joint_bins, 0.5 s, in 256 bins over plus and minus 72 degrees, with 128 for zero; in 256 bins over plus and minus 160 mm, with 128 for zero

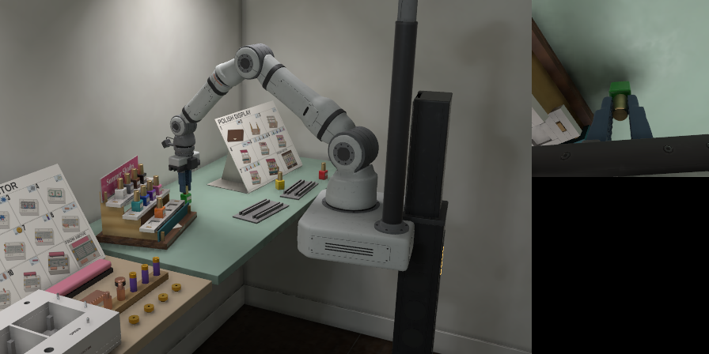R joints 16 52 83 0 45 -1, 664 -176 78, 0 0 -100, -27 -96 0, 17. Torso joints 570. Camera -242 1734 807, 29 -90 -31, -95 -31 1

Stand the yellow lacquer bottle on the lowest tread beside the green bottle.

114 111 141 127 132 112 26 128
